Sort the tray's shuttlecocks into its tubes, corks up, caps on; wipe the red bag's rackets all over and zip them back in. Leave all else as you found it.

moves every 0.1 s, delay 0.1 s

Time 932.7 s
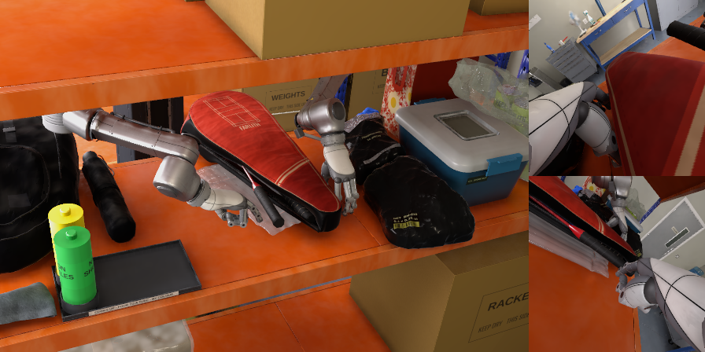C534 R494754568522597497592480533000t527585602i531619631m506543571r489540563e388692605 L558761616495600498459500591099t509508634i524395637m507390636r489390631e568691727

hold
L500499500
hold
hold
hold
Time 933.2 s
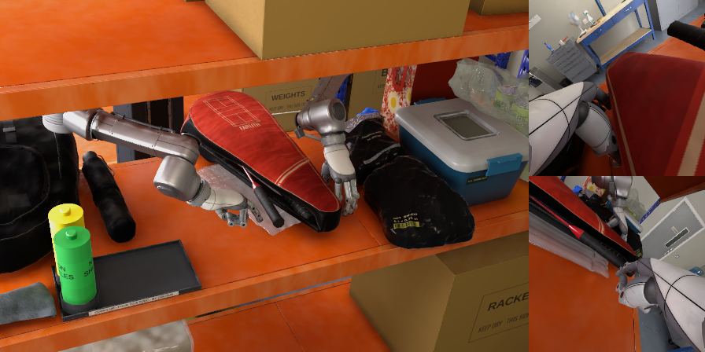C534 R495754568522597497592480533000t527585602i531619631m506543571r489540563e388692605 L559761616495600498459500591099t509508634i524395637m507390636r489390631e568691727

hold
R505497506 L498499500
R510495511 L497499499
R513496513e509499499 L497499499
R513497513e509499499
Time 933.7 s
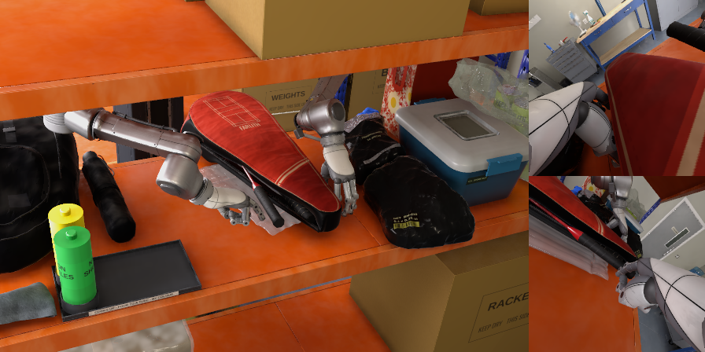C534 R497753570522597497592480533000t527585602i531619631m506543571r489540563e389691605 L558761615495600498459500591099t509508634i524395637m507390636r489390631e567691726

R512497513e509500499
R511498512e509502499
R512498512e509501499
R512500512e510502499
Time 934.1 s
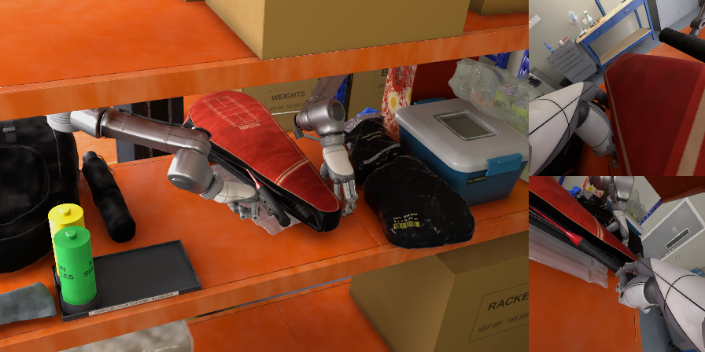C534 R502753575522597497592480533000t527585602i531618631m506543571r489540563e392690604 L558761615495600498459500591099t509508634i524395637m507390636r489390631e567691726

R512499512e510502499
R511500512e510501499
R510502511i500503499e511501499 Li501495498
R510501511500500499500
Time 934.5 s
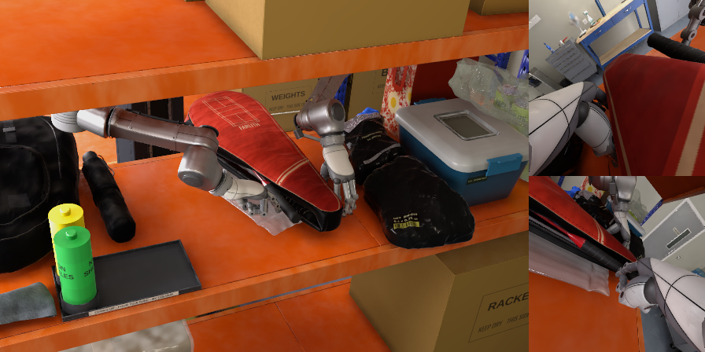C534 R507753579522597497592480533000t527585602i531618632m506543571r489540563e395690604 L558761615495600498459500591099t509508634i524395637m507390636r489390631e567691726

R510501511
R509501510i501502499
R505500507
Ri501503499
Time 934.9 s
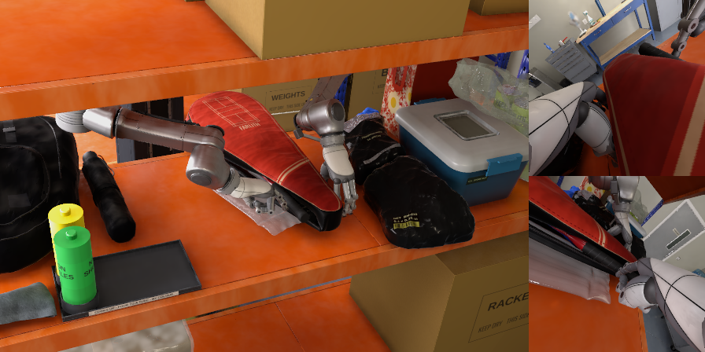C534 R512754582523597497592479533000t527585602i530618631m506543571r489540563e398690603 L558761615495600498459500591099t509508634i525395637m507390636r489390631e567691726

hold
R500499501
R501499502
R505499506
